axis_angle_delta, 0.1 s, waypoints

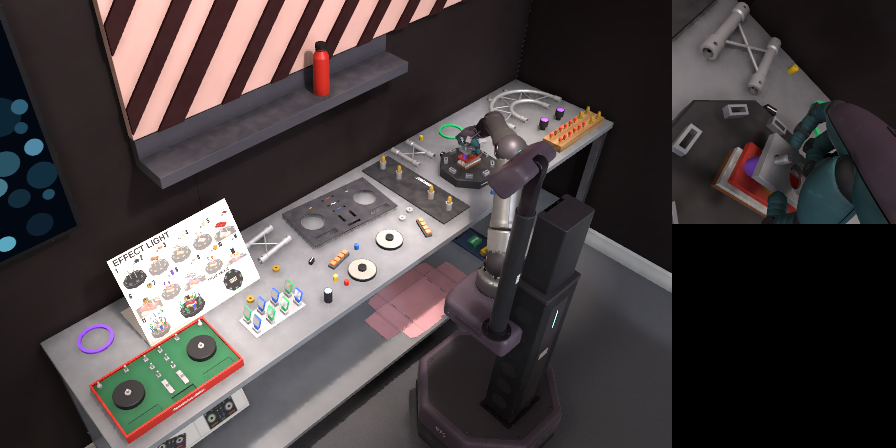R 552 -414 110, 0 -20 -98, 100 -7 1, 27, tips 16 18 107, 17 76 107, 6 45 63, -10 43 56, -22 41 51. Base. Camera -693 1327 1588, 57 -48 -67, -65 -76 -1

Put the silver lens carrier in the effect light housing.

position: 0.0 0.0 4.0; rotation: -0.73 0.07 0.68 0.8; gripper: 3.5; thumb: -0.1 -0.6 0.3; index: -0.1 0.6 0.4; middle: 0.0 -0.2 0.7; ring: 0.0 -0.1 0.4; little: 0.0 -0.1 0.3
base: 0.0 0.0 0.0
